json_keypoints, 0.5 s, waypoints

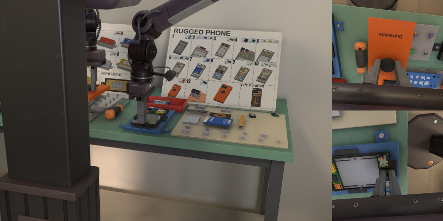R 346 -46 884, 0 0 -100, -100 1 0, 6. L 412 159 952, 0 0 -100, 0 100 0, 28. Base. Camera -723 -377 1283, 92 22 -31, 24 -97 2
{"right": {"points": [346.6, -45.5, 1004.1, 359.3, -45.8, 884.1, 333.0, -45.6, 884.2]}, "left": {"points": [411.3, 158.6, 1072.3, 411.7, 182.7, 952.3, 411.7, 134.6, 952.3]}, "base": [0.0, 0.0, 0.000]}

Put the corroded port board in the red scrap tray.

{"right": {"points": [359.0, -47.7, 1030.2, 368.5, -47.8, 910.2, 348.5, -47.7, 910.3]}, "left": {"points": [411.0, 158.5, 1072.7, 411.4, 168.6, 952.7, 411.5, 148.5, 952.7]}, "base": [-0.2, 0.0, 0.000]}
